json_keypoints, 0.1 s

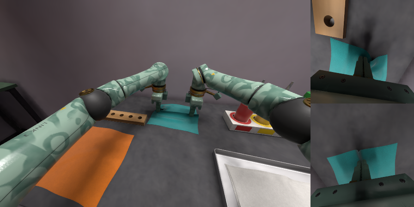R 677 -87 878, 0 1 -100, -100 4 0, 2. L 682 92 877, 1 0 -100, 100 -3 1, 2. Base. Camera 226 17 1234, 81 16 -57, 20 -98 0
{"right": {"points": [676.2, -88.0, 997.8, 687.6, -87.8, 877.8, 665.5, -86.9, 877.8]}, "left": {"points": [680.9, 91.7, 997.1, 693.1, 91.6, 877.2, 671.5, 92.2, 877.0]}, "base": [0.0, 0.0, 0.000]}

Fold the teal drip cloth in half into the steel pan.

{"right": {"points": [676.2, -88.1, 1004.0, 686.3, -87.9, 884.0, 666.4, -87.2, 884.0]}, "left": {"points": [680.6, 92.2, 1004.2, 691.9, 92.4, 884.3, 671.9, 93.0, 884.1]}, "base": [0.2, 0.2, 0.000]}
